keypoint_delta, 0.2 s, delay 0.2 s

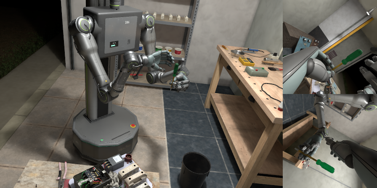R 229 497 1150, 96 12 -25, 26 -2 97, 0, tips 77 114 95, 28 96 125, 5 100 132, -16 93 126, -38 82 108. L 248 597 1147, -77 0 -64, -64 -3 77, 2, tips 18 -45 148, 28 -65 149, 8 -65 149, -12 -51 67, -26 -50 60. Camera 1015, 5 51 86, 99 -10 0

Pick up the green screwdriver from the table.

R541497460507534572495534573t500500500i500500501m500500500r500500501l500500500 L514499481480501535469500538t500490497i499505498m500505497r500500500l501501501
